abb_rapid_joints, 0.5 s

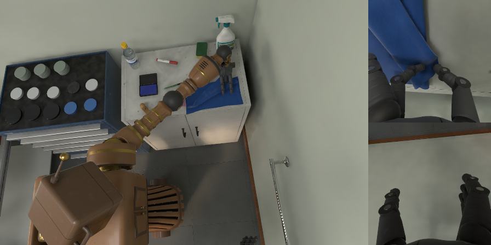R joints 22 0 113 0 -107 -90, 607 -237 25, 47 0 -88, 0 100 0, 126, tips 0 -75 145, 23 74 147, 0 74 147, -23 74 147. L joints 64 42 27 -159 95 52, 606 681 23, 6 -4 -100, 3 100 -4, 17, tips 0 18 145, 23 -102 129, 0 -17 146, -23 -102 129. Torso joints 717. Camera 467 14 1275, -9 32 -94, 99 -8 -12
T_ROB_R: MoveAbsJ [22.5,0.1,112.9,0.2,-107.4,-89.9], vmax, fine, tool0;
T_ROB_R: g_MoveTo 126.1;
T_ROB_R: Set_thumb [0.0,-75.3,145.1];
T_ROB_R: Set_index [23.0,73.6,146.7];
T_ROB_R: Set_middle [0.0,73.6,146.7];
T_ROB_R: Set_ring [-23.0,73.6,146.7];
T_ROB_L: MoveAbsJ [64.5,42.1,26.8,-159.0,95.4,51.6], vmax, fine, tool0;
T_ROB_L: g_MoveTo 17.1;
T_ROB_L: Set_thumb [0.0,17.7,145.0];
T_ROB_L: Set_index [23.0,-102.5,129.3];
T_ROB_L: Set_middle [0.0,-17.1,145.7];
T_ROB_L: Set_ring [-23.0,-102.5,129.3];
Set_torso [716.9];

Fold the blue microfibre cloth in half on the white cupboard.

T_ROB_R: MoveAbsJ [22.5,-0.1,112.7,-0.2,-107.4,-90.1], vmax, fine, tool0;
T_ROB_L: MoveAbsJ [62.1,42.1,30.2,-157.6,96.7,53.0], vmax, fine, tool0;
T_ROB_L: g_MoveTo 3.1;
T_ROB_L: Set_thumb [0.0,8.8,145.0];
T_ROB_L: Set_index [23.0,-102.3,128.7];
T_ROB_L: Set_middle [0.0,-10.7,146.8];
T_ROB_L: Set_ring [-23.0,-102.3,128.7];
